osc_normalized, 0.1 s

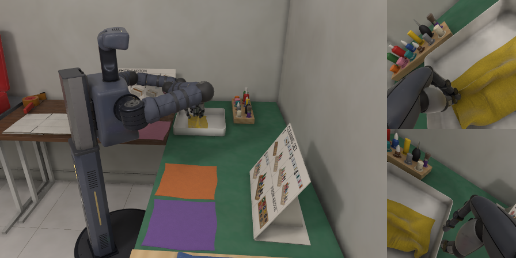R 501 42 123, 21 3 -98, 82 -55 16, 29, tips 12 16 124, 22 42 123, 4 78 125, -10 43 57, -22 42 51. L 629 231 32, -1 -3 -100, -86 50 0, 0, tips 14 -46 124, 25 -47 125, 7 -55 127, -10 -43 56, -22 -41 51. Base. Camera -289 -1351 842, 44 78 -45, 87 -49 -1

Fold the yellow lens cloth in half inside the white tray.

[0.000, 0.000, 0.000, 0.000, 0.000, 0.000, 0.41, 0.000, 0.000, 0.000, 0.000, 0.000, 0.000, 0.000, 0.000, 0.000, 0.000, 0.000, 0.000, 0.000, 0.000, 0.000, 0.006, -0.006, -0.013, 0.004, -0.010, 0.001, 1.00, 0.000, 0.000, 0.000, 0.000, 0.000, 0.000, 0.000, 0.000, 0.000, 0.000, 0.000, 0.000, 0.000, 0.000, 0.000, 0.000, 0.000, 0.000]
